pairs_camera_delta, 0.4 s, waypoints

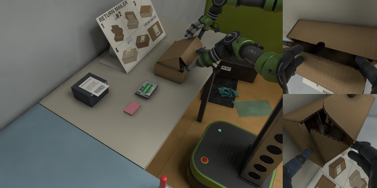R 253 -281 1160, -69 72 9, -38 -25 -89, 68, tips 0 -43 146, 12 42 147, -12 42 147. L 237 -157 1060, -33 -5 94, -71 67 -21, 99, tips 0 59 145, 12 -58 147, -12 -58 147. Base. Camera 758, -3 -69 -72

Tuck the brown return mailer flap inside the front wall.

R: position x=-29 y=-12 z=+20 rotation rx=+10.4 ry=-19.7 rz=-10.7 grip=-1 thumb thumb_x=+0 thumb_y=+0 thumb_z=+0 index index_x=+0 index_y=-1 index_z=+0 middle middle_x=+0 middle_y=+0 middle_z=+0 | L: position x=-1 y=+0 z=+1 rotation rx=-0.1 ry=-0.1 rz=-0.1 grip=+2 thumb thumb_x=+0 thumb_y=+1 thumb_z=+0 index index_x=+0 index_y=+0 index_z=+0 middle middle_x=+0 middle_y=-1 middle_z=+0 | base forward=+0 left=+0 turn_left=+0.0
